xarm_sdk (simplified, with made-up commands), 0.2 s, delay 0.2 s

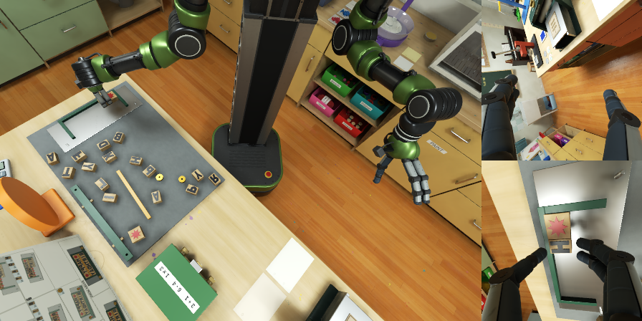R 51 -677 59, -10 -10 -99, 72 68 -14, 45, tips 0 -31 145, 12 30 146, -12 30 147. L 495 294 302, 77 14 -62, -61 -9 -78, 126, tips 0 75 145, 12 -74 147, -12 -74 147. Base. Camera 679 -203 869, -41 10 -91, 2 99 10
right.set_servo_cartesian([51.1, -676.9, 58.6, -171.7, 0.1, 133.2])
right.set_gripper_position(302)
right.move_thumb(0.0, -31.5, 145.0)
right.move_index(11.5, 30.3, 146.2)
right.move_middle(-11.5, 30.4, 146.8)
left.set_servo_cartesian([494.9, 294.5, 301.5, -128.3, 0.6, -80.5])
left.set_gripper_position(850)
left.move_thumb(0.0, 75.2, 145.4)
left.move_index(11.5, -74.0, 146.6)
left.move_middle(-11.5, -74.0, 146.6)
base.move(0.0, 0.0, 0.0)

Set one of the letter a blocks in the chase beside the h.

right.set_servo_cartesian([102.0, -644.1, 69.6, -176.1, 0.3, 107.6])
right.set_gripper_position(307)
right.move_thumb(0.0, -31.4, 145.0)
right.move_index(11.5, 30.4, 147.1)
right.move_middle(-11.5, 31.5, 146.8)
left.set_servo_cartesian([494.8, 294.7, 301.5, -128.4, 0.5, -80.5])
left.move_index(11.5, -74.1, 146.5)
left.move_middle(-11.5, -74.1, 146.5)
base.move(0.1, 0.1, 0.0)
